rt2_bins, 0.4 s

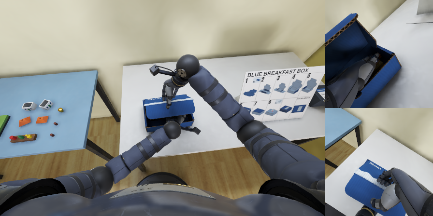R 467 -18 213, -42 14 -89, 90 18 -40, 50, tips 15 15 124, 21 79 125, 4 80 126, -13 80 122, -27 82 109. L 445 -83 21, 5 -8 -100, -99 14 -6, 29, tips 55 -104 74, 27 -144 97, 4 -151 104, -18 -144 97, -40 -123 85. Base. Head 0 58. Camera 119 0 725, 53 0 -85, 0 -100 0

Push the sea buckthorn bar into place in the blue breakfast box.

0 128 128 128 128 128 128 123 128 128 128 128 128 128 128 128 128 128 128 128 128 128 128 137 121 126 128 128 145 180 128 128 128 128 128 128 128 127 127 128 128 128 128 128 128 128 128 128 128 128
